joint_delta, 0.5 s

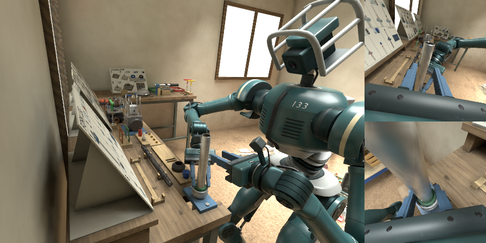R joints 58 46 -74 122 -115 44 2, 414 -13 69, 27 71 -65, 94 -35 0, 41. L joints 17 21 -7 124 -89 72 -38, 401 54 209, 18 -97 -14, -98 -18 0, 35. Torso joints 312. Base. Camera 722 462 488, -40 -86 -33, -91 40 7

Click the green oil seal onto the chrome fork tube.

R501500500499505500495515 B500500500
